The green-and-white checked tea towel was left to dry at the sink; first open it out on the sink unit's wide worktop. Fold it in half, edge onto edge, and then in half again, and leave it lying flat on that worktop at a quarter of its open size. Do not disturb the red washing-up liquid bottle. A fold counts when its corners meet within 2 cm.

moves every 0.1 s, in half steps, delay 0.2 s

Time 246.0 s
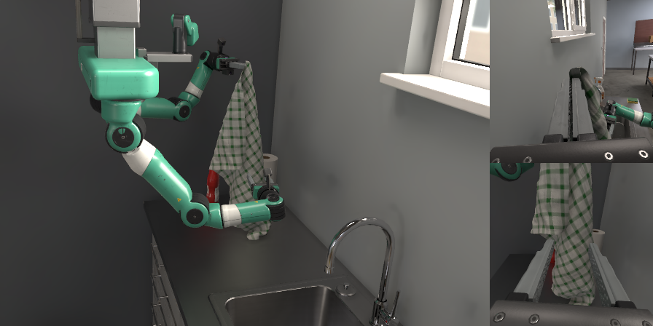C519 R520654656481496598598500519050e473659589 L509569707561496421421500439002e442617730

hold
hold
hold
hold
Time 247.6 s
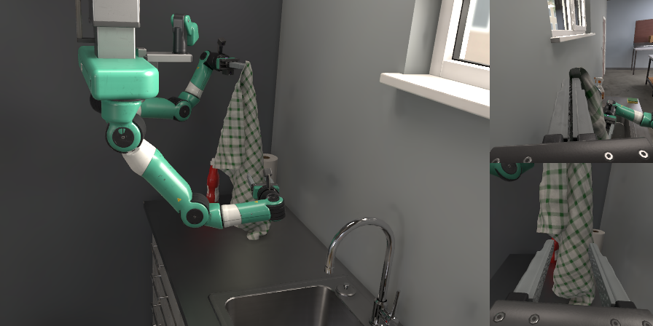C519 R520654656481496598598500519050e473659589 L509569707561496421421500439002e442617730

R498500500500502500500 L500500498500498500500
R498502500 L501500496500496500500
R494504499502506500500 L501500494500492500500
R492504498502508500500 L503500495500488500500
R488506497504512499500 L504500493500482500500
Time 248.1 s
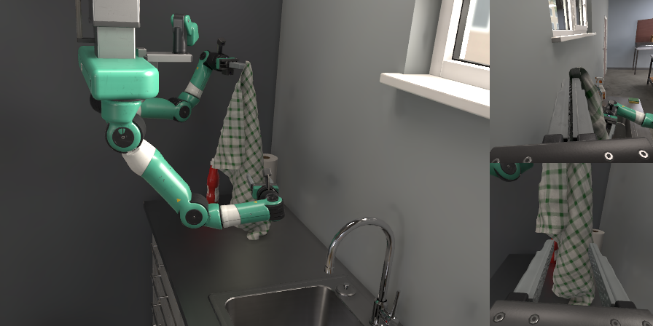C519 R520654656482496598598500518050e472660589 L509569706563496422422500437002e442618730

R486506497504516499500 L504500491500478500500
R482508496506518499500 L505498489500474500500
R481508495506522501500 L505500487500470500500
R479510495506524501500 L505500487500466500500
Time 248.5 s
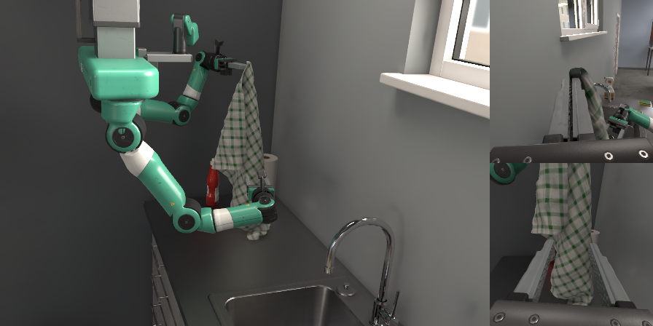C519 R518655656492494599600500508050e465665588 L510569705573497432432500427002e442622729

R477510494508526500500 L506500485500462500500
R475512494508526500500 L505498487500462500500
R477510494508524500500 L503498486500464500500
R479508495506522499500 L503498488498468500500
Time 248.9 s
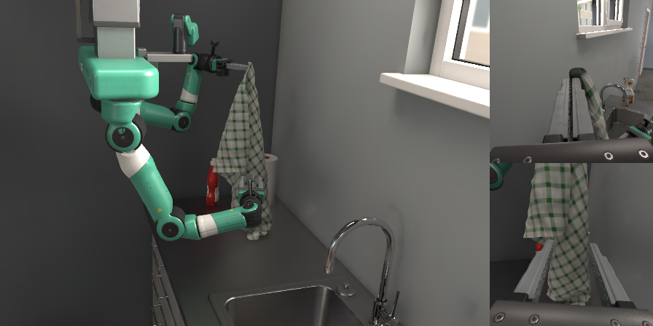C519 R514657655505490599600500495050e453671587 L511569702584497446446500416002e443627725

R482506496504520499500 L502498490498470500500
R484506496504516499500 L504500493500476500500
R486506497504514499500 L504500493500480500500
L503500495500486500500
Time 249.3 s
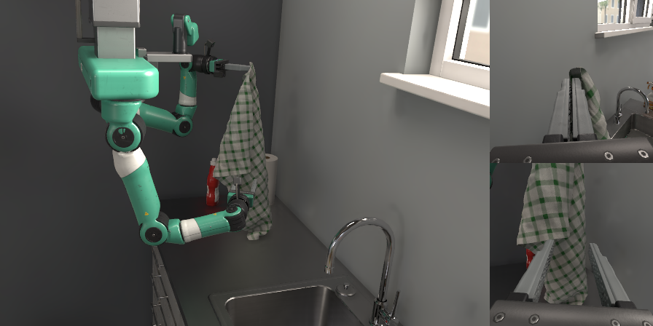C519 R511658654516487598599500483050e442674587 L511569701592497462462500408002e446630720

R494504499502506500500 L501498496500490500500
L500498498500494500500
hold
hold
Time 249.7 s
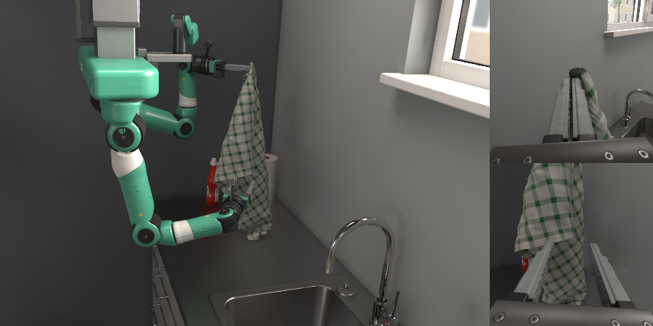C519 R510659654521486597598500479050e438675587 L512569700595497468468500405002e447630718

hold
hold
hold
hold
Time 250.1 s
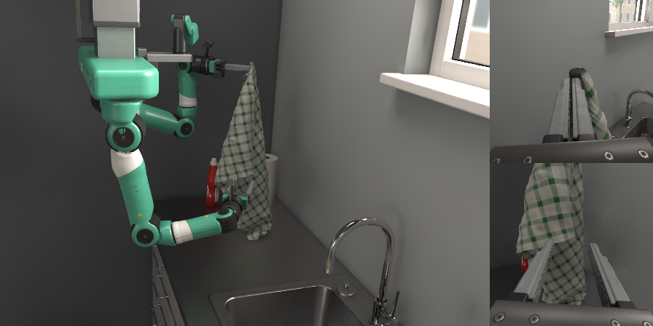C519 R510659654521486597598500479050e438675587 L512569700595497468468500405002e447630717

hold
hold
hold
hold
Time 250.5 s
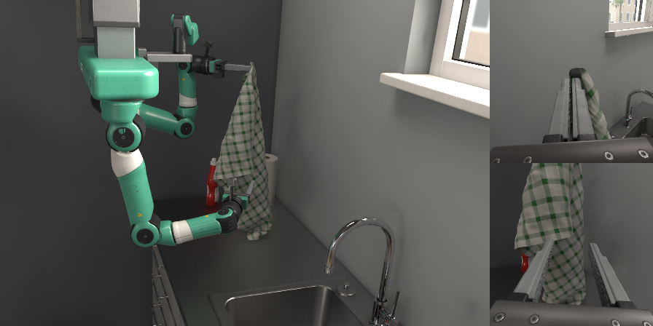C519 R510659654521486597598500479050e438675587 L512569700595497468468500405002e447630717

hold
hold
hold
hold
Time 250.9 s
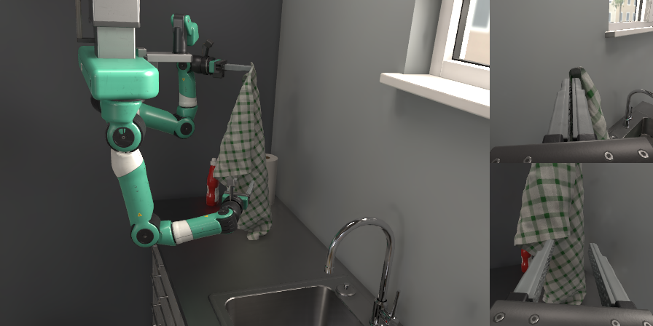C519 R510659654521486597598500479050e438675587 L512569700595497468468500405002e447630717

hold
hold
hold
hold
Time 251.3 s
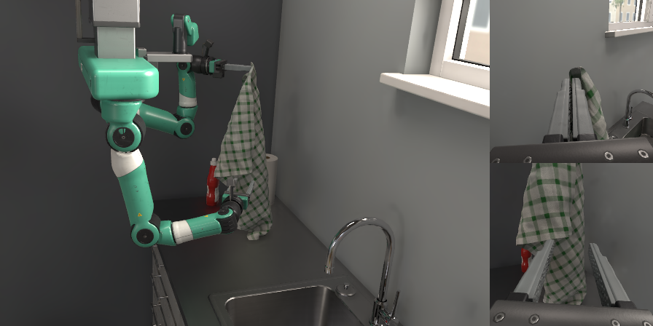C519 R510659654521486597598500479050e438675587 L512569700595497468468500405002e447630717

hold
R501502504502504500500
R499506512502508499491
R500514525507514497500
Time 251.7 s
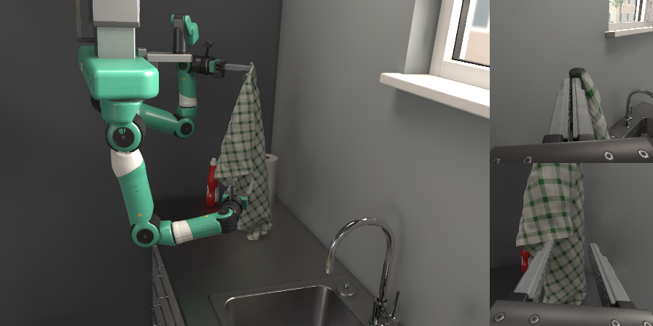C519 R510659654522486596598500478050e438675587 L512569700595497468468500405002e447630717

R500520535509518496486
R502528546514524495500
R502534552515530495500
R502536552514530495500
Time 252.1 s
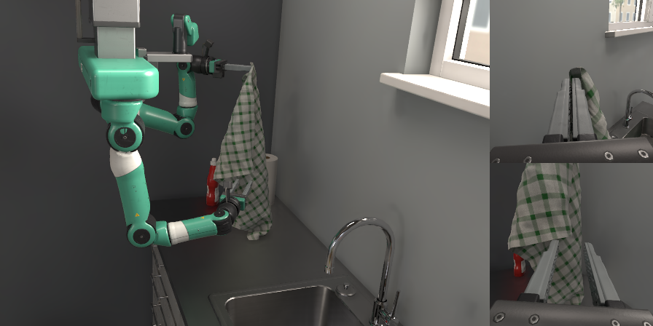C519 R510662660531479593595499468036e433676587 L512569700595497468468500405002e447630717

R502534546511528496500
R502526533509522498500
R501520523505516497500
R501512515502508499500
